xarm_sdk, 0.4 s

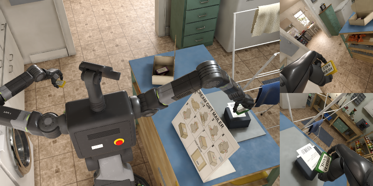R 26 -776 164, 0 2 -100, 15 -99 -2, 47, tips 15 5 125, 15 88 126, 6 45 62, -10 43 56, -22 41 51. L 438 196 248, 6 -9 -99, -86 49 -9, 24, tips 15 -21 124, 16 -75 125, 6 -45 63, -10 -43 56, -22 -42 51. Base. Camera -839 -16 1412, 67 -14 -73, -25 -97 -4
right.set_servo_cartesian([26.1, -775.5, 163.6, -179.0, 0.1, 8.8])
right.set_gripper_position(412)
right.move_thumb(14.8, 4.9, 124.7)
right.move_index(14.6, 88.3, 125.7)
right.move_middle(6.2, 44.7, 62.5)
right.move_ring(-10.0, 42.9, 55.9)
right.move_little(-21.8, 41.5, 51.3)
left.set_servo_cartesian([438.1, 196.3, 248.5, -174.7, -2.6, -120.0])
left.set_gripper_position(210)
left.move_thumb(15.3, -21.4, 124.3)
left.move_index(15.8, -75.5, 125.3)
left.move_middle(6.2, -44.6, 62.8)
left.move_ring(-10.0, -43.0, 55.8)
left.move_little(-22.0, -42.0, 50.7)
base.move(0.0, 0.0, 0.0)

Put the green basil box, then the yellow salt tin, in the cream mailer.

right.set_servo_cartesian([60.3, -775.4, 208.8, -180.2, 0.2, 12.0])
right.set_gripper_position(280)
right.move_thumb(14.8, 26.9, 122.7)
right.move_index(16.2, 66.2, 124.6)
right.move_middle(6.2, 44.7, 62.4)
right.move_ring(-10.3, 42.3, 56.1)
right.move_little(-21.3, 41.0, 51.7)
left.set_servo_cartesian([437.9, 196.5, 249.2, -174.7, -2.6, -120.0])
left.set_gripper_position(74)
left.move_thumb(17.4, -42.5, 119.2)
left.move_index(17.9, -53.7, 120.1)
left.move_middle(6.2, -44.1, 63.5)
left.move_ring(-10.3, -42.4, 56.0)
left.move_little(-21.6, -42.1, 50.6)
